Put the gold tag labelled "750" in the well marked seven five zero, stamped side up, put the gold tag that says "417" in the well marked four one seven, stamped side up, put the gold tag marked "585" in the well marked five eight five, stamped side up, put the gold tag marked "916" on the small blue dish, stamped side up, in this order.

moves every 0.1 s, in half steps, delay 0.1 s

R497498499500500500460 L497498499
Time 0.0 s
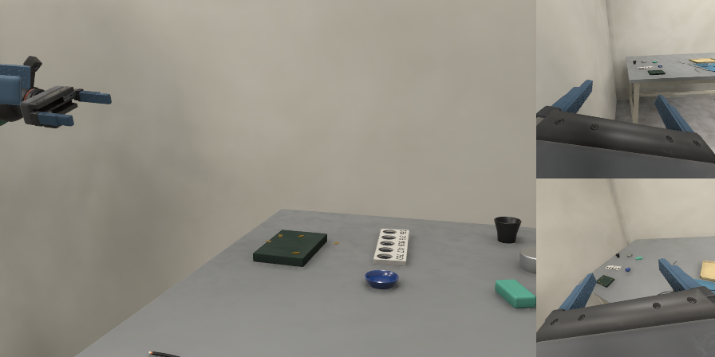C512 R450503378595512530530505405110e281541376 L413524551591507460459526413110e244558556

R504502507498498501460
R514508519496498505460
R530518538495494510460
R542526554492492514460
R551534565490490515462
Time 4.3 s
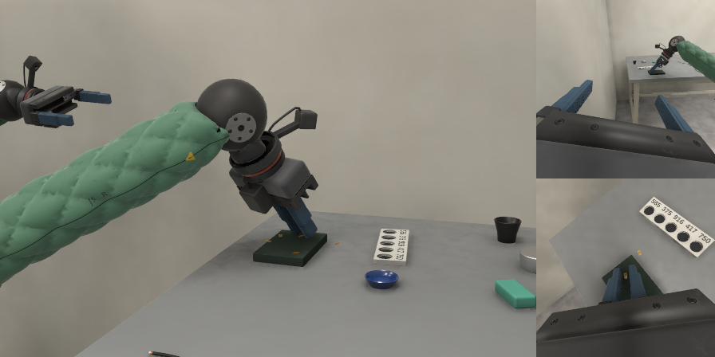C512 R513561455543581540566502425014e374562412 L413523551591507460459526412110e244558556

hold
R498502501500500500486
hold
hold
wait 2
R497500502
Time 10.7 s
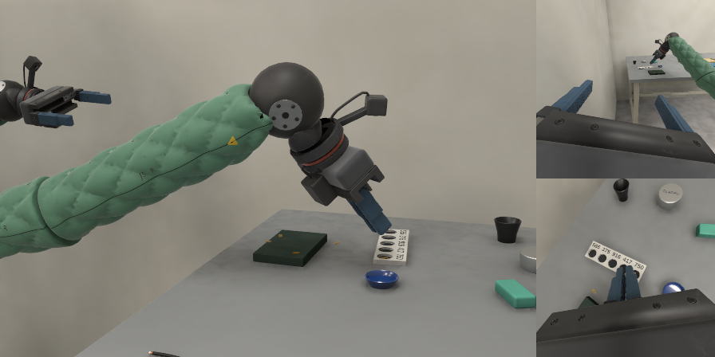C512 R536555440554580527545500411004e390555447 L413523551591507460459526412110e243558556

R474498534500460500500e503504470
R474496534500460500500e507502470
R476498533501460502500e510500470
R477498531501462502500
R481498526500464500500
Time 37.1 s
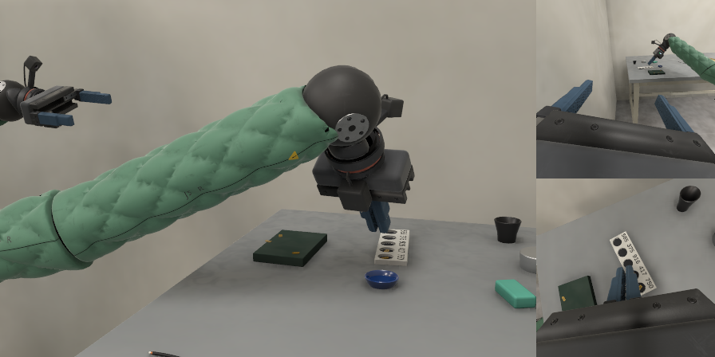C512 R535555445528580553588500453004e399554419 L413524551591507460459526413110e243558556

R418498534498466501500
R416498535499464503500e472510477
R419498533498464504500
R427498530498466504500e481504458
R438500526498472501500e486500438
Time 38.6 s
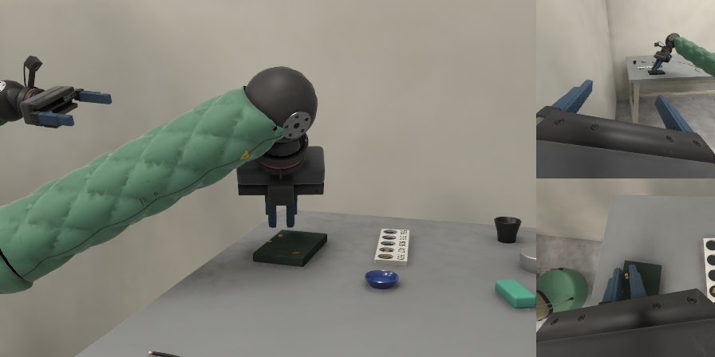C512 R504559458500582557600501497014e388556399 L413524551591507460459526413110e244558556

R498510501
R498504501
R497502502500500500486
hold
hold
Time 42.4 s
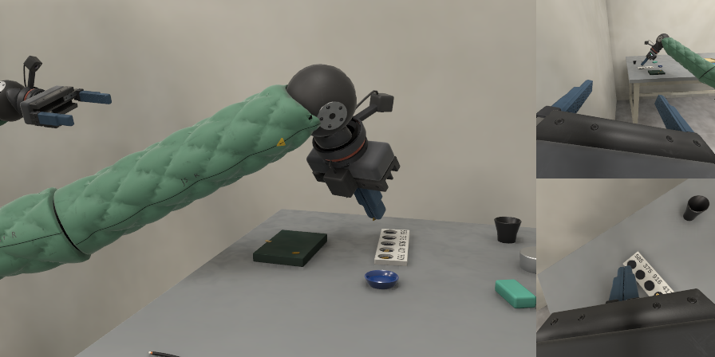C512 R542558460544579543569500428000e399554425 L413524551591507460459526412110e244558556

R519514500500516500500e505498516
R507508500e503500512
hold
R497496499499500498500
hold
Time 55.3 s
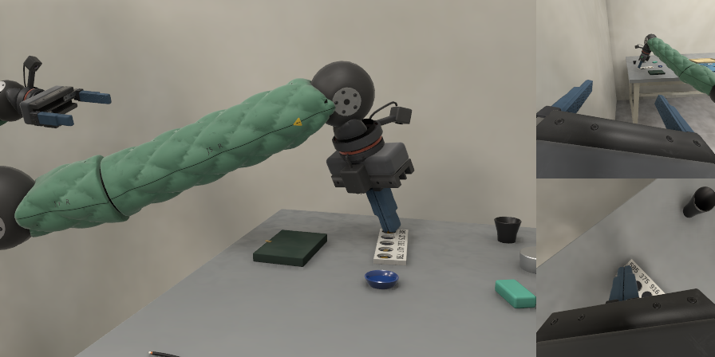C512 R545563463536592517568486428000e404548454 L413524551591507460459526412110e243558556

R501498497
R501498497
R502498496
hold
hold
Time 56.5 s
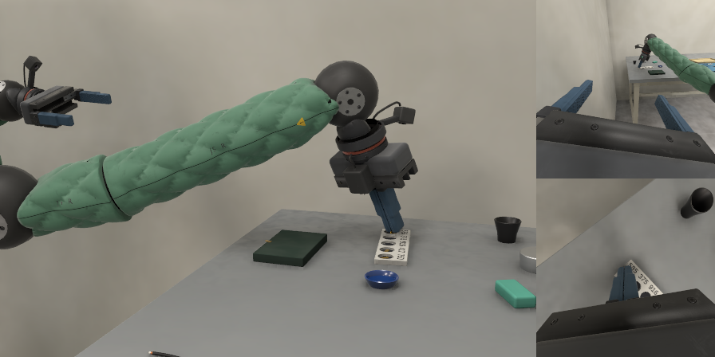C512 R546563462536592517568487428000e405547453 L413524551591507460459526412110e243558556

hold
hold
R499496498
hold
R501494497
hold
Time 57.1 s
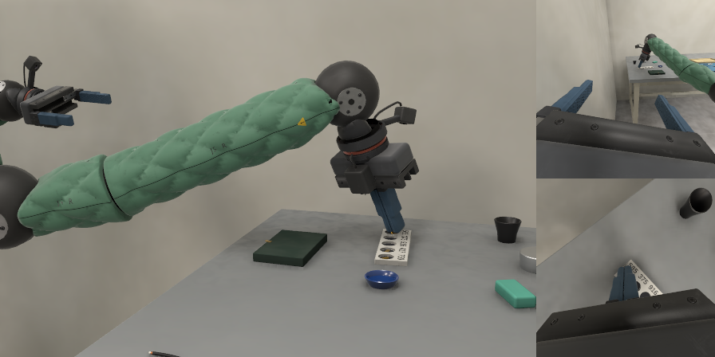C512 R546563461536592517568487428000e406547453 L413524551591507460459526412110e243558556

R501492497
R501494497
R501494497
R501496497
hold
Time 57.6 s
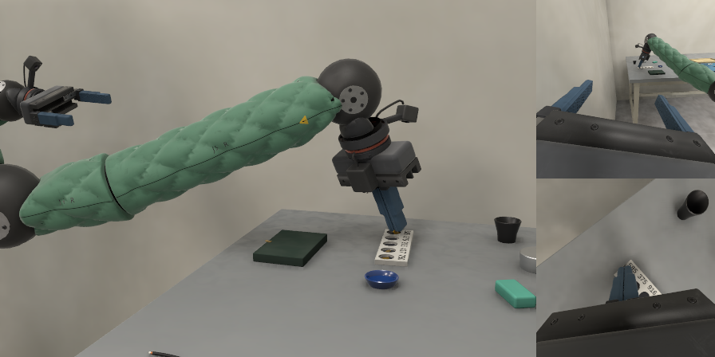C512 R547562461536592517568487428000e406547453 L413524551591507460459526412110e243558556

hold
hold
R497498502500508500500
R497500502500514500500
R498502504500512500500
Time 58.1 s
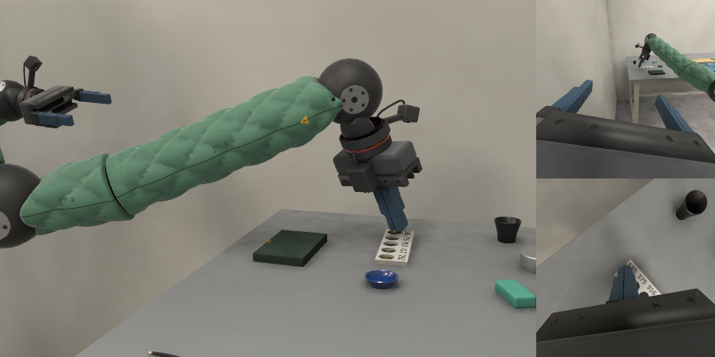C512 R547562461536592516566487426000e406547454 L413524551591507460459526412110e243558556

R498502501
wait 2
R497498499
hold
R499496498
R501496497
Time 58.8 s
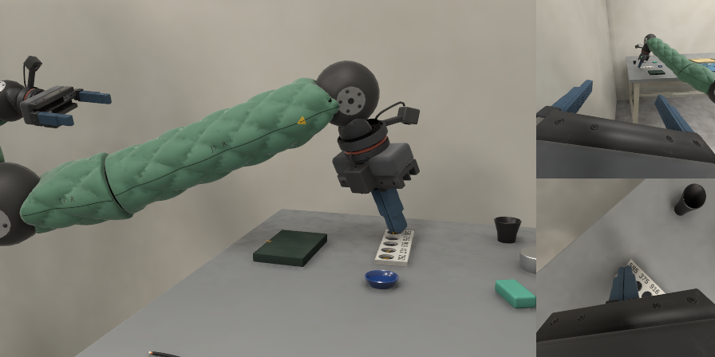C512 R547563461537592514563487423000e406547455 L413524551591507460459526412110e243558556

R501496497500502500500
R501494497
R501494497500502500500
R500494496500502500500
R501494497500502500500
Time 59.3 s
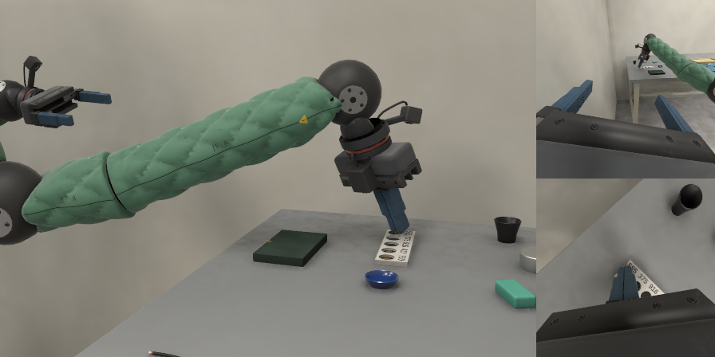C512 R548563460537592514562487422000e406546455 L413524551591507460459526412110e243558556

R501492497500502500500
R501494497500504500500
R500494496
hold
R501494497500502500500
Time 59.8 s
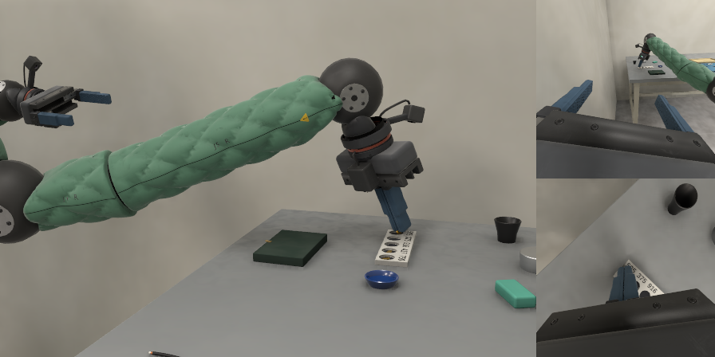C512 R548562460537592513560487421000e407546455 L413524551591507460459526412110e243558556

hold
R501496497500502500500
R501496497499502498500
hold
R499496498502502499500
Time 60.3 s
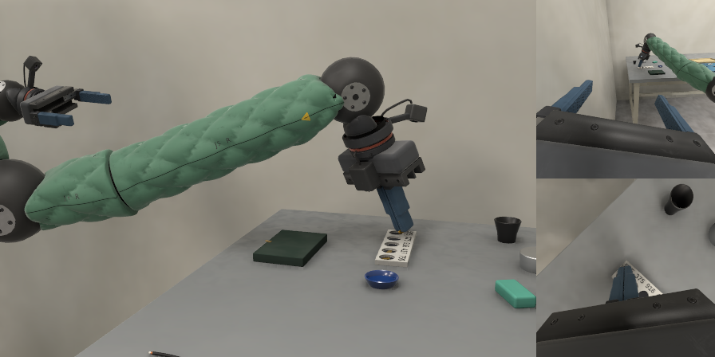C512 R549562459537592512559486420000e407546456 L413524551591507460459526412110e243558556

R500496496
R501496497500502500500
R501496497
hold
R501496497
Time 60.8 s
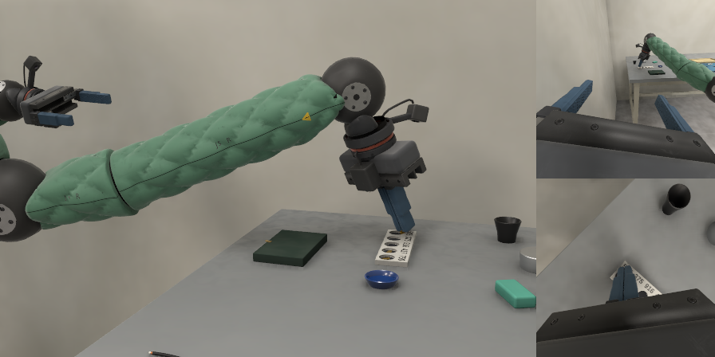C512 R549562459537592512558487419000e407546456 L413524551591507460459526412110e243558556

R499496498
hold
R497496499
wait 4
R497496502
hold
hold
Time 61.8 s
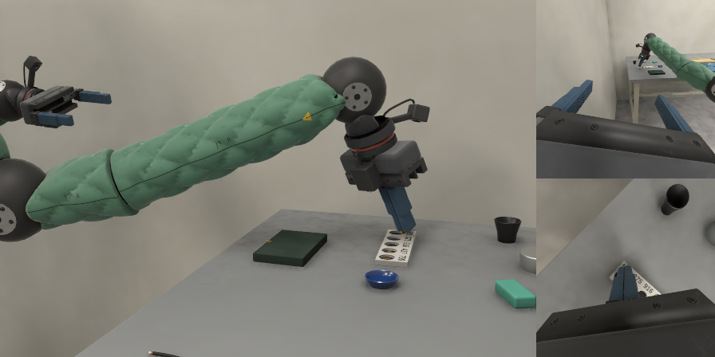C512 R549562459538592512558487419000e407546456 L413524551591507460459526412110e243558556

R499496498
hold
R497496502
R491498508
R488500512
R490500511
R494500506
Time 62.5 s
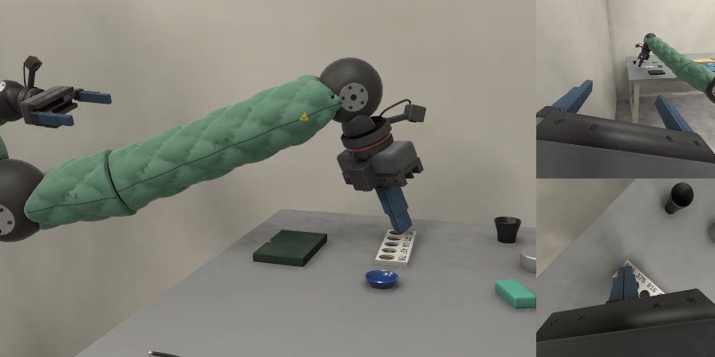C512 R548562460538592512558487419000e406546457 L413524551591507460459526412110e243558556

R497502502e503500493
R497502499
hold
hold
hold
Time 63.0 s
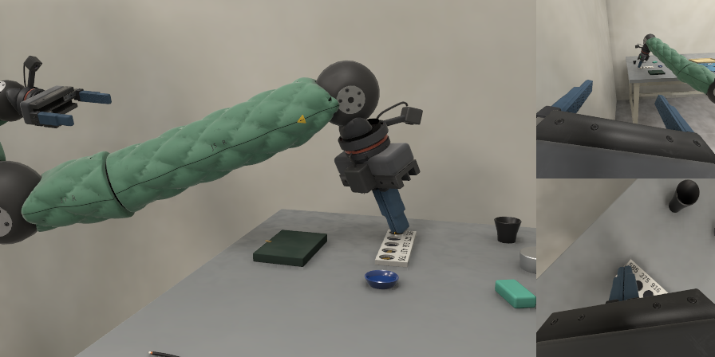C512 R548563461538592512558487419000e406547456 L413524551591507460459526412110e243558556

hold
R499496498
R501496497
R501496497
R500496496
R500496496
R501494495
hold
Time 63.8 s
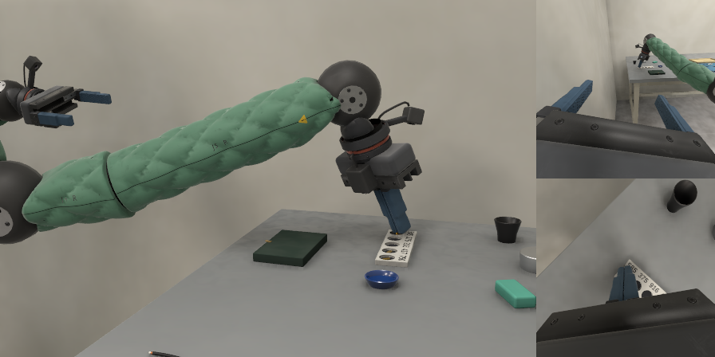C512 R548563460537592512558487419000e406546456 L413524551591507460459526412110e243558556

R501494497
R501494497
R501492495
R501492495
R502494496
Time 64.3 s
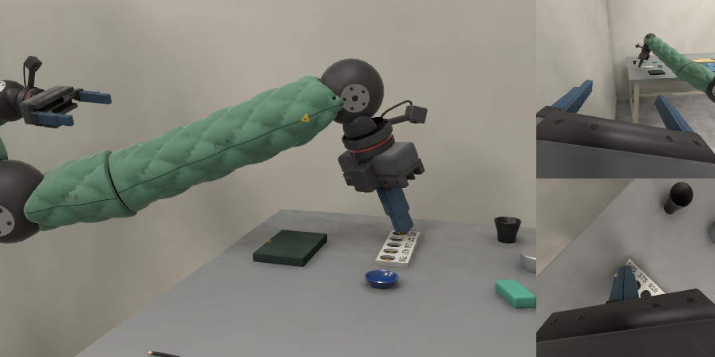C512 R549562459537592512558487419000e407546455 L413524551591507460459526412110e243558556

R501496497
R501496497
R501496495
R501496495
R501496495
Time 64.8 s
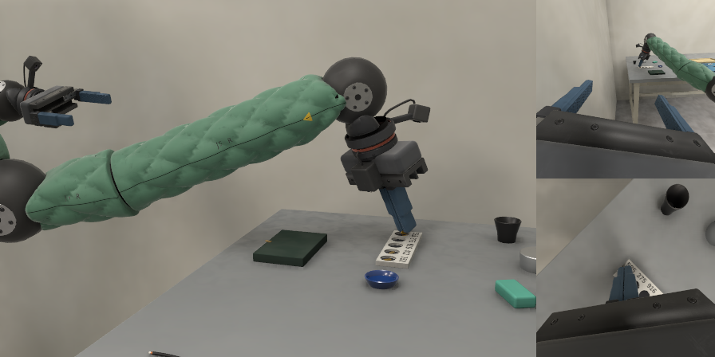C512 R550562458537592512558487419000e408546455 L413524551591507460459526412110e243558556

hold
R501494497
R501496497
R500496496
hold
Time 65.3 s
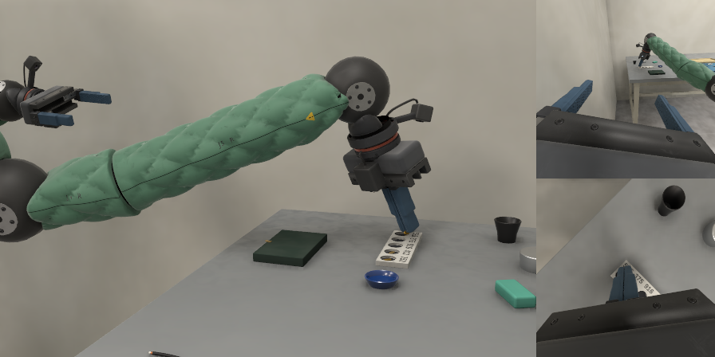C512 R551562457538592512558487419000e409545454 L413524551591507460459526412110e243558556

hold
hold
R497498507500508500500
R493498511500516500500
R492498514500514500500
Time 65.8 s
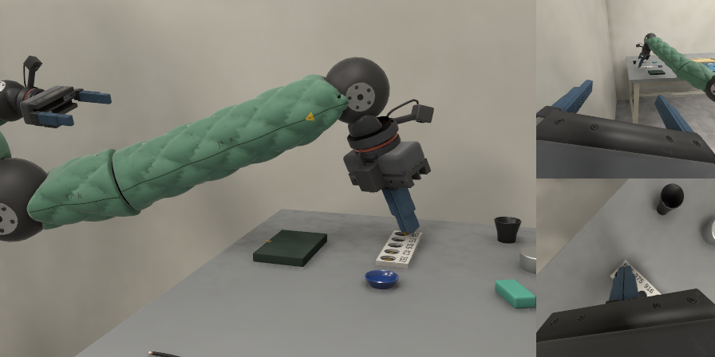C512 R550562458538592510553487416000e408545456 L413524551591507460459526412110e243558556

R492500510
R495502503
R497504499
hold
R499498498
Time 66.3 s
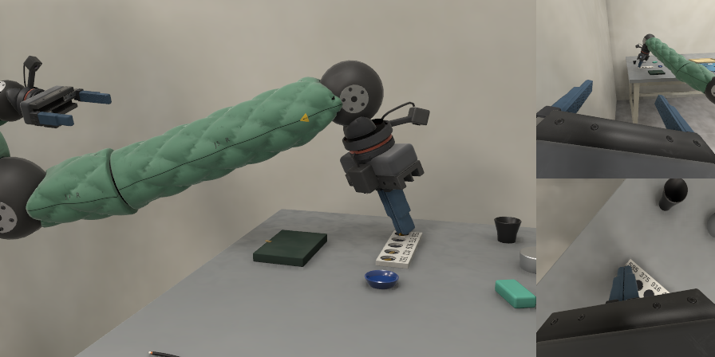C512 R550563459538592509551487415000e407545458 L413524551591507460459526412110e243558556

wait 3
R499496498
R501496497
R501496495
hold
R500494496
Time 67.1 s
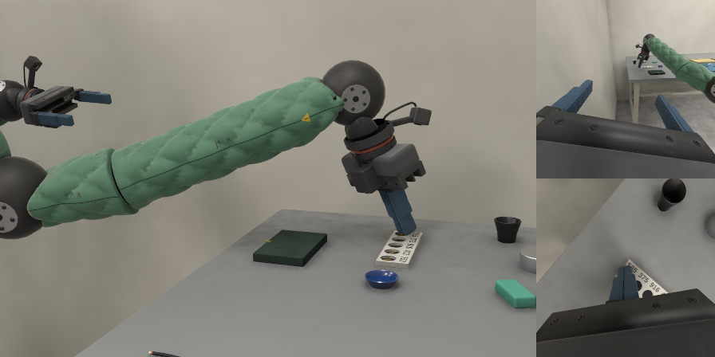C512 R550563458538592509551487415000e407545457 L413524551591507460459526412110e243558556

R500492496
R501492495
R501494495
R500494496
R500494496
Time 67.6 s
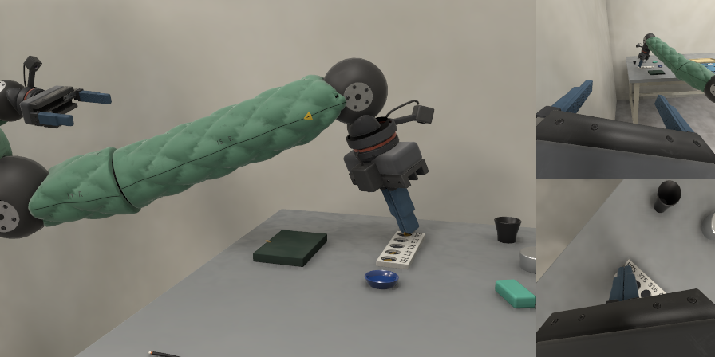C512 R551562457538592509551487415000e408545457 L413524551591507460459526412110e243558556

R500496496
R501496495
hold
hold
hold
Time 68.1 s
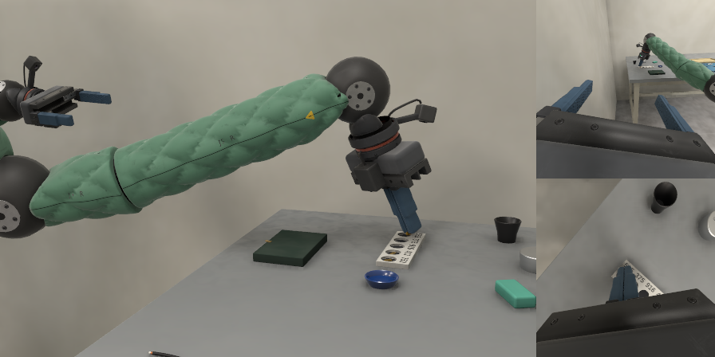C512 R551562456538592509551487415000e409545457 L413524551591507460459526412110e243558556

R496500505500504500500
R493502511500506500500
R495502510500506500500
R497500502
R497500499
hold
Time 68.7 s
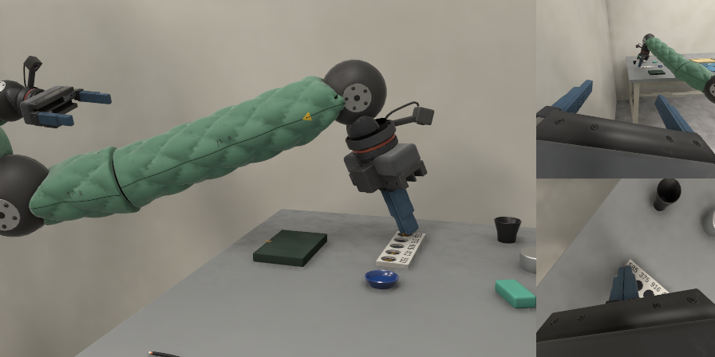C512 R550563458538592507548487413000e407545458 L413524551591507460459526412110e243558556

hold
R499498498
R499496498
R501496497
R501496497
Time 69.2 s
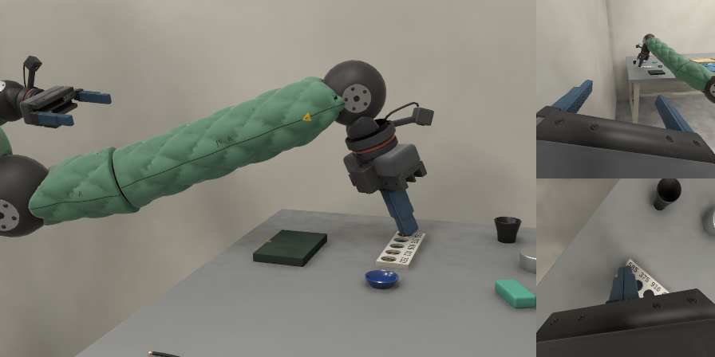C512 R551563458538592507548487413000e408545458 L413524551591507460459526412110e243558556

R500496496
R500494496
R501492495e508498490
R501492495
R500494493
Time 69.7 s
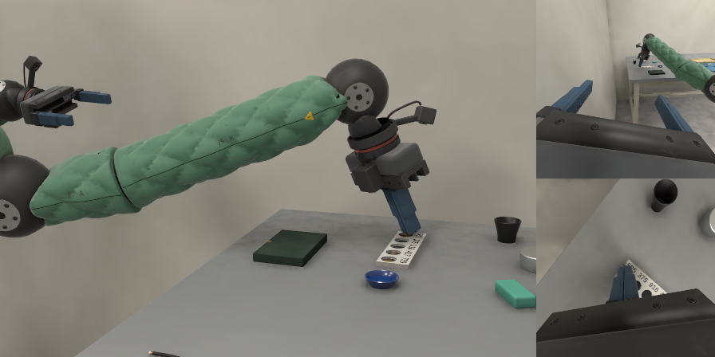C512 R551562457538592507548487413000e408545457 L413524551591507460459526412110e243558556

R500494496
hold
R501496497
hold
hold
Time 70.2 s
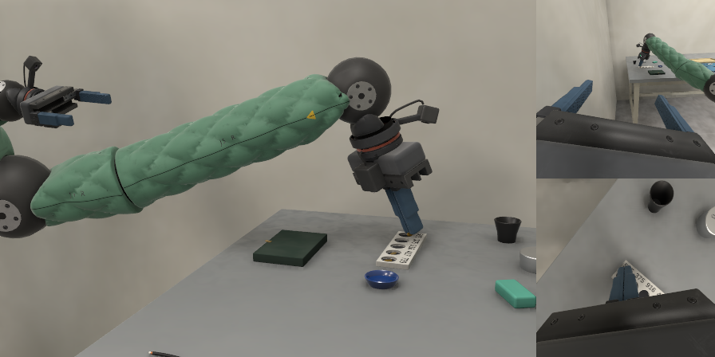C512 R552562456538592507548487413000e409545456 L413524551591507460459526412110e243558556

hold
R495496503
R494498509
R492500510
R492500507
R495500503
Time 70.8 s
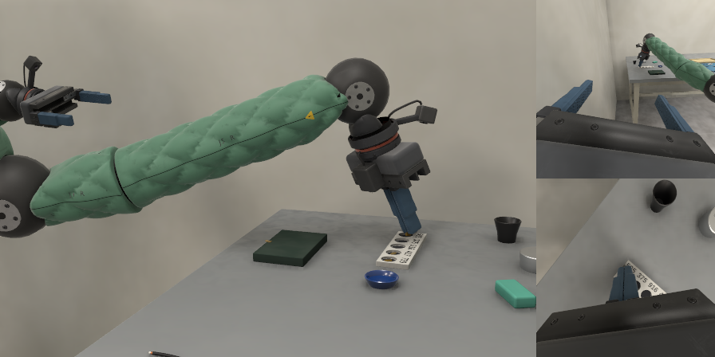C512 R551562457538592507548487413000e408545457 L413524551591507460459526412110e243558556

R498500501
R501500497
R501496495
R500498496
R499498498
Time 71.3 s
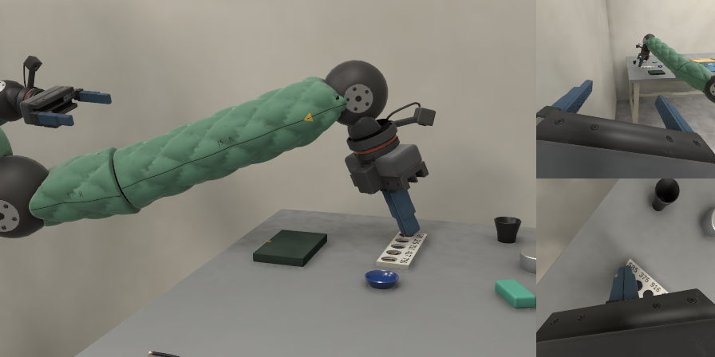C512 R551563457538592507548487413000e408545457 L413524551591507460459526412110e243558556

hold
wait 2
R499496498
R501496497
R501494495
R500492496
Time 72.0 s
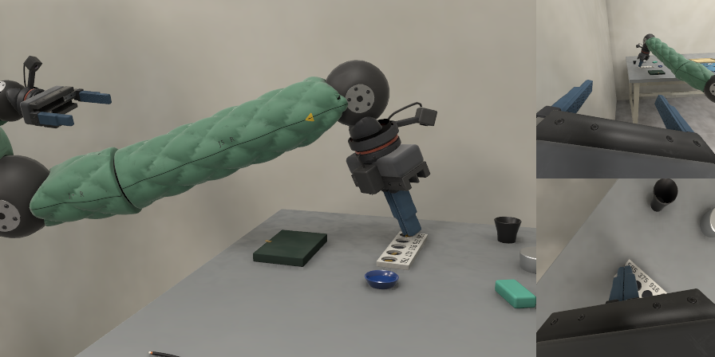C512 R551563457538592507548487413000e408545457 L413524551591507460459526412110e243558556

R500492496
R500494496
R501494495
R500494496
R500494496
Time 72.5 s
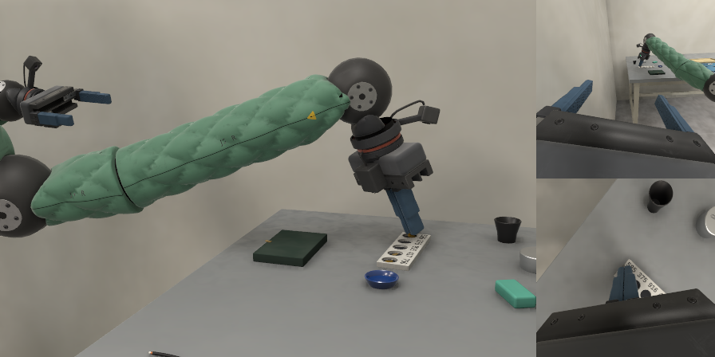C512 R552562455538592507548487413000e409544457 L413524551591507460459526412110e243558556

hold
hold
hold
R498500504500504500500
R498502508500508500500
R498502508
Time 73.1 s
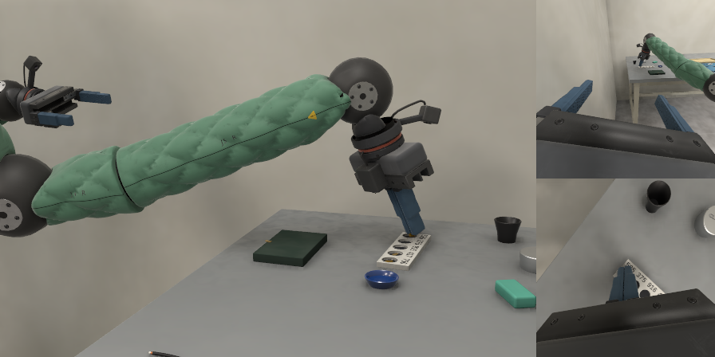C512 R552563456538592506545487412000e409544458 L413524551591507460459526412110e243558556

hold
R498498497499502498500
R499496494
R500498496
hold
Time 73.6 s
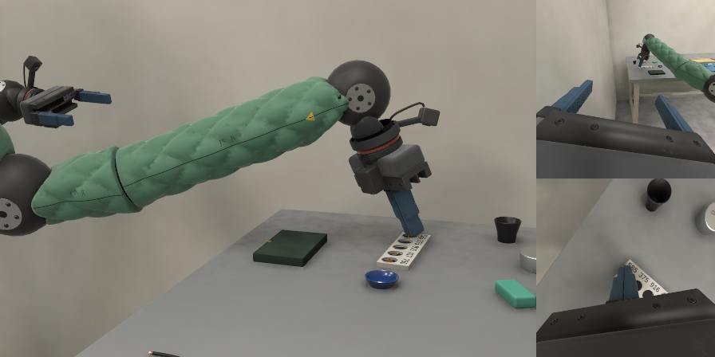C512 R552563456539592505544487411000e409544458 L413524551591507460459526412110e243558556

hold
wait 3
R499496498
R500496496
R501494495
R501492495
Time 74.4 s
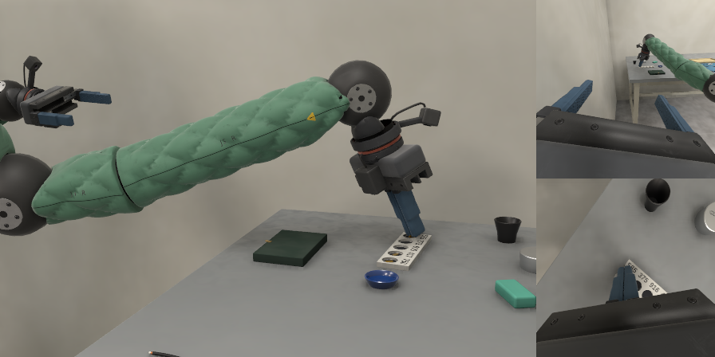C512 R553563455539592505544487411000e409544458 L413524551591507460459526412110e243558556

R500492496
R500492496
R500494496
R500494496
R501496497
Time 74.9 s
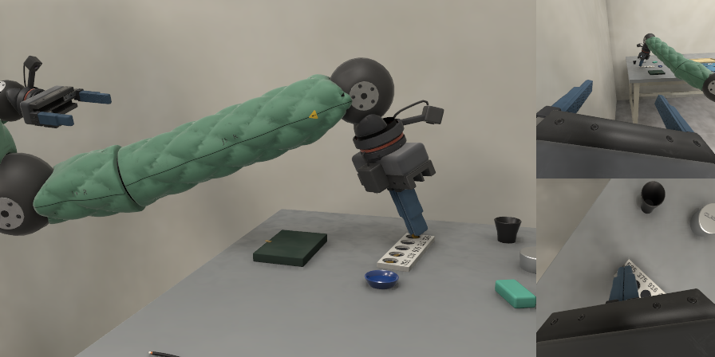C512 R553562454539592505544487411000e410544457 L413524551591507460459526412110e243558556

R501496497
R499498498
hold
hold
hold
R497496502501488497500
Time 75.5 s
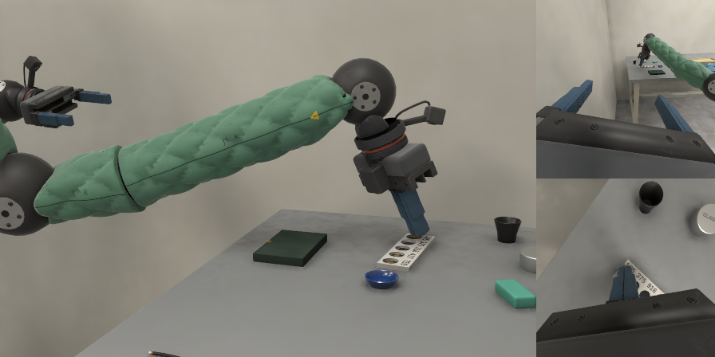C512 R553562454539592505544487411000e410544457 L413524551591507460459526412110e243558556

R494496506501478495500e500506477
R494498506501474495500
R494500506501474495500
R498500504501484497500
R497502502
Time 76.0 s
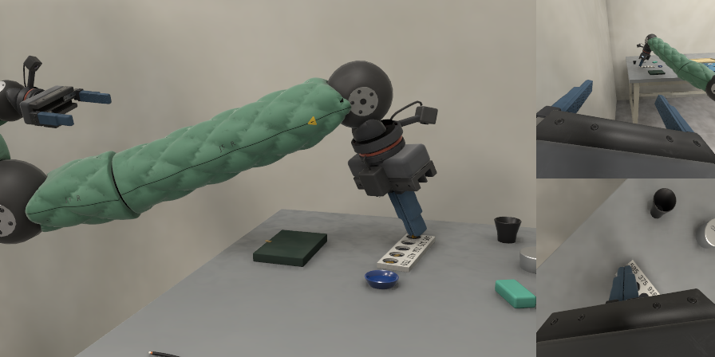C512 R553563455541590514560485421000e408546452 L413524551591507460459526412110e243558556

hold
hold
R497498499
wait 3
R499496498
R501496497
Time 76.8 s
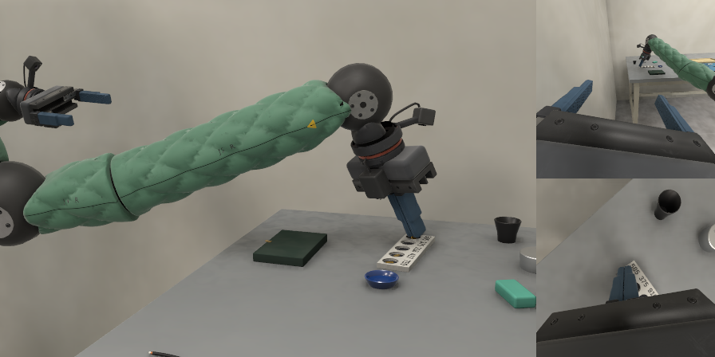C512 R552563455541590514560485421000e408546452 L413524551591507460459526412110e243558556

R500496496
hold
R499498498
hold
hold
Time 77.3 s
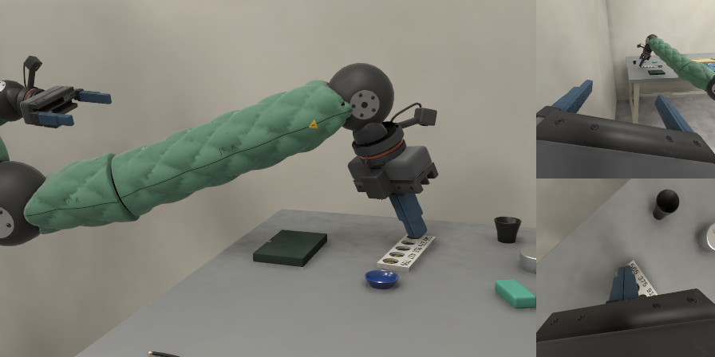C512 R553563455541590514560485421000e409546452 L413524551591507460459526412110e243558556

hold
hold
R499496498
R500494496
R500492493
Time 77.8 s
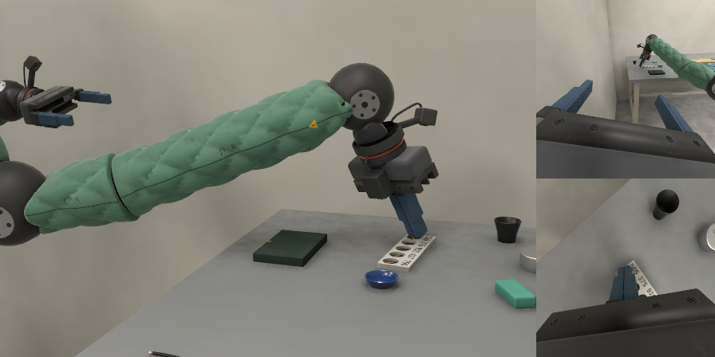C512 R553563454540590514560485421000e409546452 L413524551591507460459526412110e243558556

R502490492
R500492493
R501492495
R501494495
R501496495
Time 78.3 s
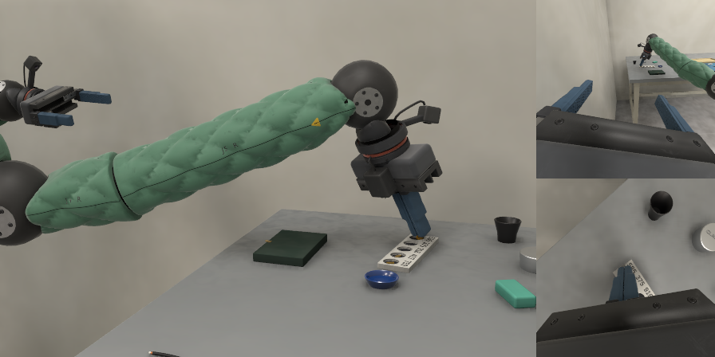C512 R554562453540590514560485421000e410545451 L413524551591507460459526412110e243558556

hold
hold
hold
hold
R496478498
R492462491499502498500
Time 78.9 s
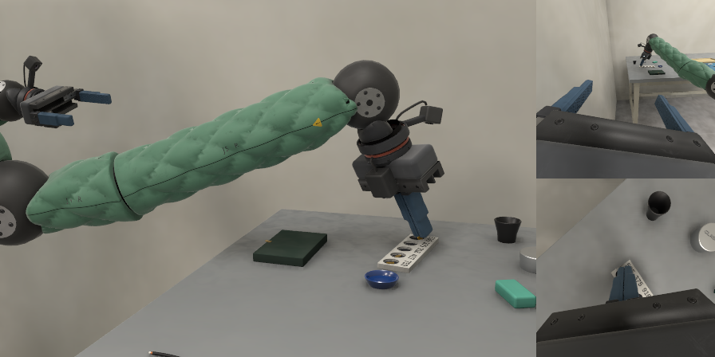C512 R554561452540590514560485421000e410545451 L413524551591507460459526412110e243558556

R479462466500508496500
R461478440499514494500e469522484
R445488417496518493500e451532474
R439494408495520491500e444534473
R440498405497520490500e443530476
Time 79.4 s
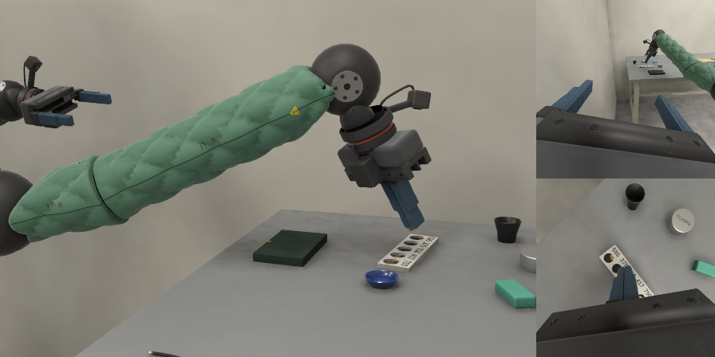C512 R544556436547588506549480415000e401551446 L413523551591507460459526412110e243558556

R441500407495520491500e446528477
R447502417495520491500e451522481
R458508434496516493500
R470516455497512495500
R480520470498508497500
